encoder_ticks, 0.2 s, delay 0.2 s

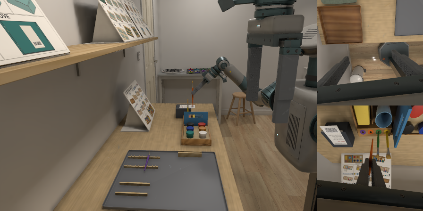R joints 142 115 -102 122 -105 92 -159, 402 -677 231, 66 -18 -73, 29 96 3, 8. L joints 164 55 -122 99 134 -115 42, 394 394 477, 0 0 -100, 0 -100 0, 128. Torso joints 605. Base. Camera 594 861 627, 3 -95 -30, -100 -2 -4
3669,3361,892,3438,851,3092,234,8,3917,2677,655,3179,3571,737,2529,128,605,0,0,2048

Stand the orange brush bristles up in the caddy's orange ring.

3659,3380,796,3412,784,2984,202,0,3918,2678,655,3181,3571,738,2530,128,606,0,0,2048
